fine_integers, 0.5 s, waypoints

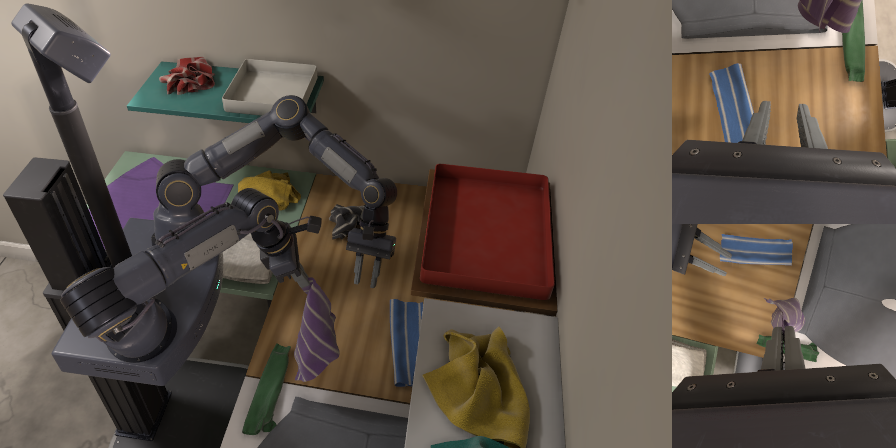R 454 -104 1164, 33 10 -94, 29 -96 0, 2. L 564 73 975, -7 -51 -86, -99 17 -2, 31. Base. Camera 681 -927 2154, -13 70 -70, 99 16 -2
45378,-10423,116448,-30088,-4447,-5342,194,56435,7262,97500,17327,-20697,5041,3101,0,0,0

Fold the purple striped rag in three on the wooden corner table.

47106,-13719,116505,-30098,-4452,-5355,391,55853,2757,98459,15856,-19479,6020,3101,25,-2,-1
